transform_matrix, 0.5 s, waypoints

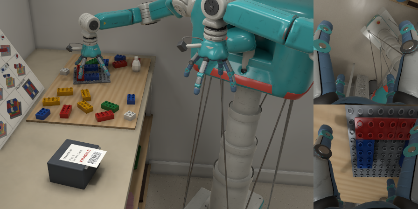R 160 -649 856, 0 -1 -100, -100 -2 0, 126, tips 0 -73 123, 91 0 113, 0 73 123, -93 0 111. L 354 -7 1090, 0 0 -100, 0 -100 0, 126, tips 0 73 123, 73 0 123, 0 -73 123, -73 0 123. Base. Camera 1184 359 1541, -72 -47 -51, -56 83 4
right matrix: 0.017 -1.000 0.000 0.160 -1.000 -0.017 -0.011 -0.649 0.011 0.001 -1.000 0.856; gripper: 0.126; thumb: 0.000 -0.073 0.123; index: 0.091 0.000 0.113; middle: 0.000 0.073 0.123; ring: -0.093 0.000 0.111
left matrix: 1.000 0.000 -0.001 0.354 0.000 -1.000 0.000 -0.007 -0.001 0.000 -1.000 1.090; gripper: 0.126; thumb: 0.000 0.073 0.123; index: 0.073 0.000 0.123; middle: 0.000 -0.073 0.123; ring: -0.073 0.000 0.123
base: 0.000 0.000 0.000

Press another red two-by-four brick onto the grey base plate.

right matrix: -0.090 -0.996 -0.007 0.099 -0.994 0.090 -0.056 -0.648 0.056 0.002 -0.998 0.875; gripper: 0.100; thumb: 0.000 -0.057 0.123; index: 0.096 0.000 0.109; middle: 0.000 0.054 0.123; ring: -0.096 0.000 0.108
